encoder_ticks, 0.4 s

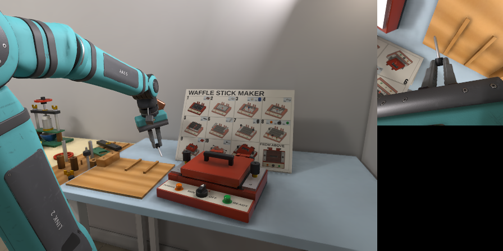R joints 6 -21 125 -5 63 -34, 478 -62 89, 19 -9 -98, -48 86 -18, 14. Camera -349 -310 368, 96 14 -24, 14 -99 -2
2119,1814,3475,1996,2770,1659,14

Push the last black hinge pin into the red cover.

2157,1863,3446,1867,2824,1485,0
